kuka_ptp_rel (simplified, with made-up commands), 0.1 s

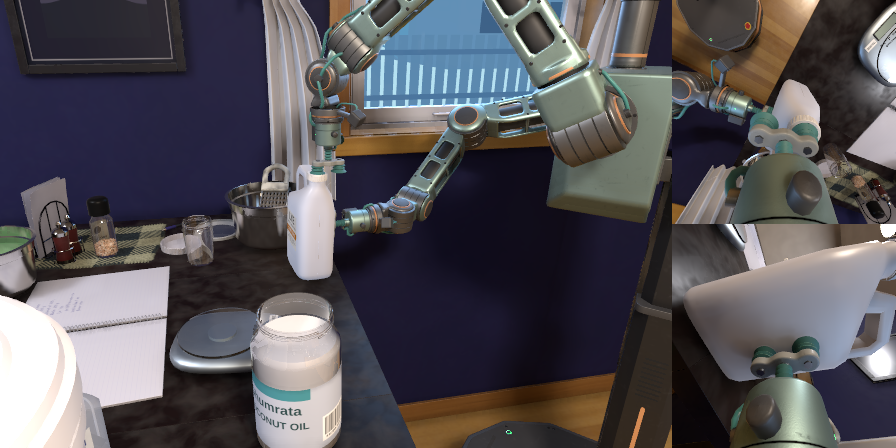R joints 80 -18 42 65 -37 38 10, 567 277 95, 61 79 0, -1 1 100, 0. L joints 150 8 -9 106 3 -44 -44, 520 322 236, -1 0 -100, 51 86 0, 0. Torso joints 769. Camera -33 1122 510, 52 -77 -37, -83 -56 0

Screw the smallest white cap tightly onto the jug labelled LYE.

R: PTP_REL {A1 -0.22, A2 -0.26, A3 0.11, A4 -0.58, A5 0.43, A6 -0.23, A7 0.20}
L: PTP_REL {A1 -0.80, A2 0.32, A3 -0.74, A4 -0.56, A5 -1.07, A6 -0.69, A7 -3.40}
